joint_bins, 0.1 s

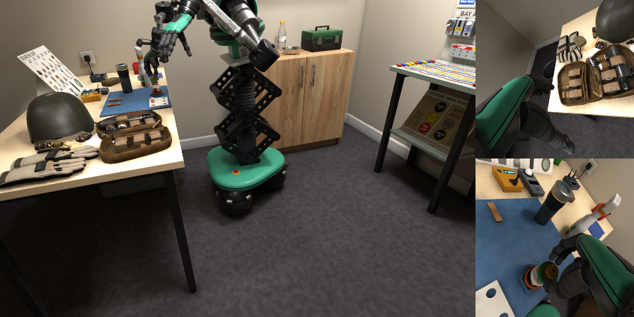R joints 99 10 -104 97 68 -106 145, 461 -4 871, 1 2 -100, 53 -85 -1, 34, tips 15 22 124, 24 72 125, 6 71 126, -10 40 66, -22 39 59. L joints -12 54 56 133 54 -106 33, 346 478 1031, 0 1 -100, -85 -53 -1, 96, tips 15 12 123, 21 -106 124, 4 -106 125, -12 -107 122, -28 -104 102. Torso joints 231. Base. Camera 388 1541 1207, -19 -84 -51, -97 25 -5

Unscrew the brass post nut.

123 122 133 107 142 118 154 70 128 129 128 128 126 128 128 126 128 128 128 128 128 128 128 128 128 128 128 128 128 128 255 128 128 128 128 128 128 128 128 128 128 128 128 128 128 128 128 128 128 128
